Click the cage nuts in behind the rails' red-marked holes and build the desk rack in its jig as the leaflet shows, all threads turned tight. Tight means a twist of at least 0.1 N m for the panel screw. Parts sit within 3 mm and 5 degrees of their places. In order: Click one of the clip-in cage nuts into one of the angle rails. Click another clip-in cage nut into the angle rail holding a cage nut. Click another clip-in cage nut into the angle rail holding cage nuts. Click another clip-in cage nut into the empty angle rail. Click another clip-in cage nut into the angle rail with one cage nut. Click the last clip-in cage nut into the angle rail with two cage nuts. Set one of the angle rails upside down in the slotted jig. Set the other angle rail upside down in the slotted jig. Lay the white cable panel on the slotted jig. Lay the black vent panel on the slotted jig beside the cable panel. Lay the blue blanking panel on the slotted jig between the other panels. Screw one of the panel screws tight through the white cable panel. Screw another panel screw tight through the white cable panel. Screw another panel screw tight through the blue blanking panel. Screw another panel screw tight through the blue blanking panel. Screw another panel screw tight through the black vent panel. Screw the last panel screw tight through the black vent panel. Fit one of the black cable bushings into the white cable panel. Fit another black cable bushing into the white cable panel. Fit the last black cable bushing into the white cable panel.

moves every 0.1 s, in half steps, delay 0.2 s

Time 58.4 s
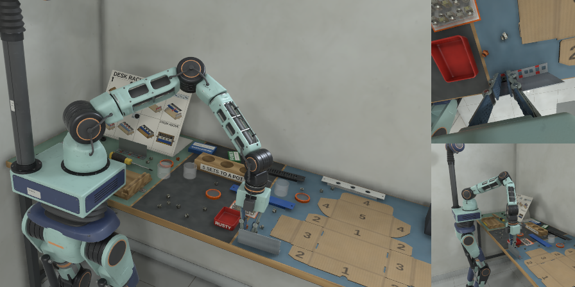C527 R549735550500600500594500465017e492618597

R500496500
hold
hold
R500498500498500499483
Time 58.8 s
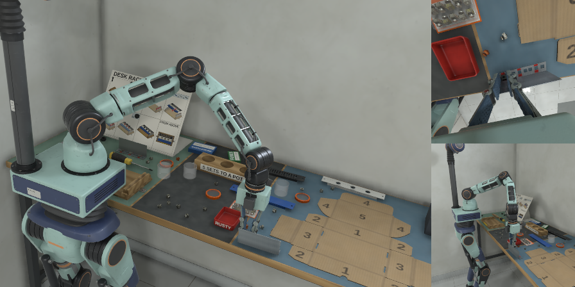C527 R549733550500600501593500464017e492618598

hold
R500500500500500500500
hold
R500502500
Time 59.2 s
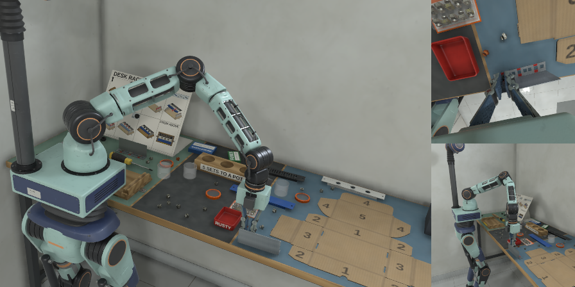C527 R549733550500600500593500464003e491618598

R499506502
R500510500
R500508500
R500504500
